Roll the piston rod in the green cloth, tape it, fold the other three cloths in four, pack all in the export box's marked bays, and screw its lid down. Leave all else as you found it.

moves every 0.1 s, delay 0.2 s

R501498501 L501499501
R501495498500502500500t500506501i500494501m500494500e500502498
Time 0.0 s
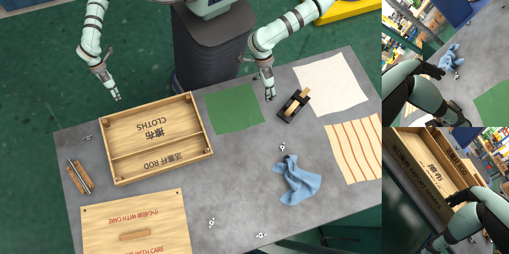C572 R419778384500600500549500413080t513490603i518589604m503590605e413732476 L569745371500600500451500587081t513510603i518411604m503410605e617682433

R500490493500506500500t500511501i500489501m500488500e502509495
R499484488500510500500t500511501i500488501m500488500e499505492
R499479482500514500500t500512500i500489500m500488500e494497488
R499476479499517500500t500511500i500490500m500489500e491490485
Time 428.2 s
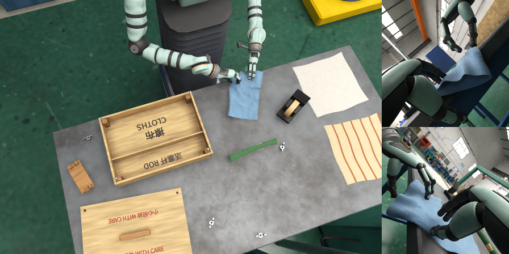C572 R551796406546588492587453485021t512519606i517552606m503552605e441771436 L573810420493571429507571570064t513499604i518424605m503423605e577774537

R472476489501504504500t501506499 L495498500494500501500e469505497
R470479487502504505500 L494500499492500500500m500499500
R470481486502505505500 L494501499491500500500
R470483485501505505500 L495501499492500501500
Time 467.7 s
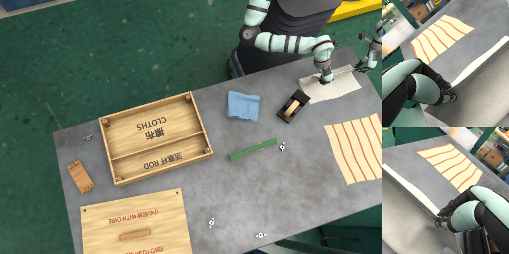C572 R649784400514596526540518410000t512536605i517543606m502540606e565753437 L689784413474596512480482596000t513466605i517457606m503461606e743746489

R504511487514500504500 L505511487514500505500
R504513486513500504500 L505514487514500504500
R504515487513500504500 L504515488513500504500
R503516488512500504500 L504516489512500504500
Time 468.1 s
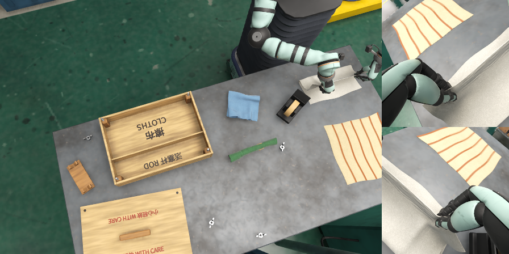C572 R651790394507587549539542418000t512536604i517543606m502540606e574748432 L691790407466587535482457589000t513466605i517457606m503461606e737743480

R502517490510500504500 L503518491510500503500
R502517493507500503500 L502517493507500502500
R501513496505500502500 L502513496505500501500
R500507498 L501508499503500501500
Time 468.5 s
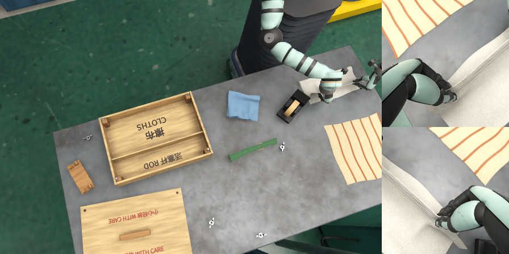C572 R652797390503580560537555425000t512536604i517543606m502540606e585746430 L692797403462580546485445582000t513466605i517457605m503461606e729742473

R500502500
R499499501500500500500
Rt502515494i499487494
Rt501510497i499490496m502495497
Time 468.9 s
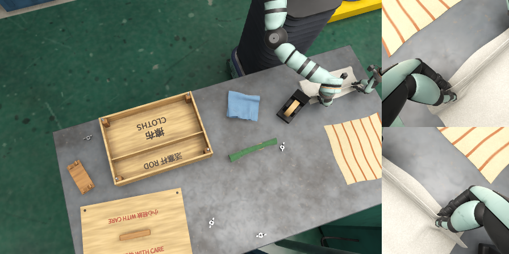C572 R652799389502578562536557426000t512536604i517543606m502540606e587746429 L692799403461578548485443581000t513466605i517457605m503461606e726742472

hold
R500499500502500501500t502511496i499489496m502494497 L501499500502500500500
R500500499504500501500t502513495i499487495 L501500499504500501500
R500500498506500502500t502514494i499486494m502492496 L501500498506500502500
R500500497507500503500t502516493i500485493 L501500497507500502500
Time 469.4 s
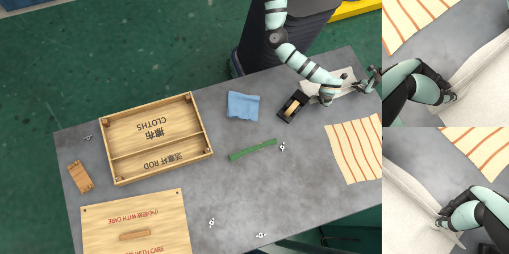C572 R652800389502576565536560428000t512536605i516544606m503540607e590744429 L693800402460577551486440579000t513466605i517457605m503461606e724741471

R500501497508500503500t503517493m501492495 L502500497508500502500
R500500498508500502500 L501500498508500502500
R500499500505500502500i500486494 L500500500506500502500
R500499501503500501500t500513495i500489496m498494496 L500499502503500501500
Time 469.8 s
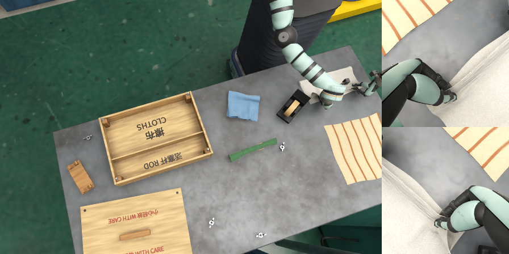C572 R653800388499569572533568435000t514535605i516543605m506540607e600739427 L693800401458569558488432572000t513466605i517458605m503461606e714735463

Rt499509497i500491497m498495497
hold
hold
hold
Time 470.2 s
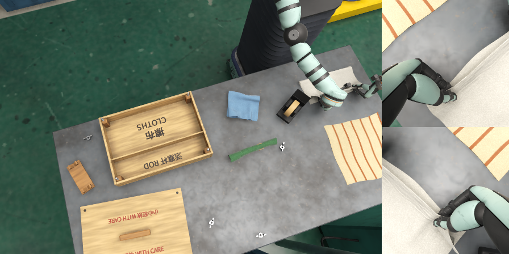C572 R653801387498566575532572438000t515534605i518542606m503538605e604736427 L693801401457566561489429569000t513466605i517458605m503461606e710732461

hold
hold
R499497503
hold
R499497503
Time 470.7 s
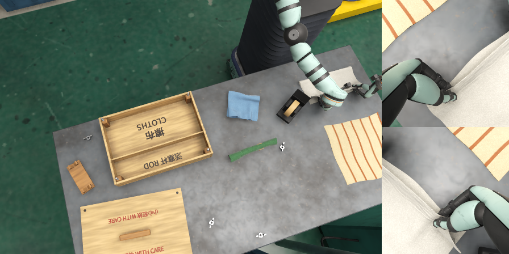C572 R653801387498566575532572438000t515534605i518542606m503538605e603737427 L693801401457566561489429569000t513466605i517458605m503461606e710732461

hold
hold
R499497502499500500500i499492497 L500496502
R499496502498500500500t498502499i499500500m500506501 L500495502498500499500t501491496i501505498m501498499
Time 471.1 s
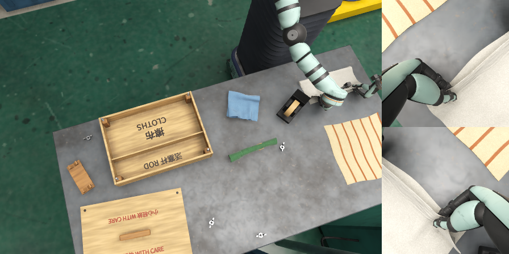C572 R653800388498566575532572438000t515534605i518542606m503538605e603737427 L693801401457566561489429569000t513466605i517458605m503461606e710733461

R499495501497500499500t498488500i500516502m500517501 L499495502497500499500t500509499i501488501m500486500
R500494501497500499500t498478499i500523500m500529500 L500495503497500499500t499522499i501477500m500476500
R500495501498500499500t499477499i499522500 L500495502t499524499i499476500m500474500
R500496501498500499500t500484499i499515497 L500495502498500500500t500518500i500482499m501483500
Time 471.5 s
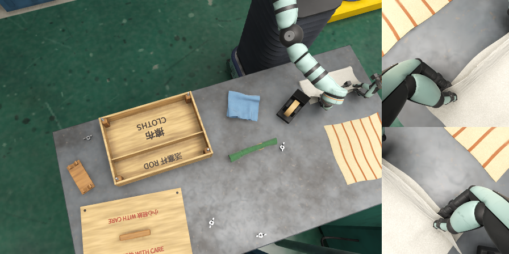C572 R653799387499569573533569435014t513526605i518553608m503552606e599739427 L693800400458569559488431571010t513472604i518450606m503450606e714735463

R499495501497500499500t500493499m500507499 L500495501497500500500t500508500i500491499m501491499
R499495501497500499500t500498500 L500495501497500499500m500494499
R500496500498500499500 L500495501497500499500i500499500m500497500
R500496501498500499500 L500496501497500499500m500499500
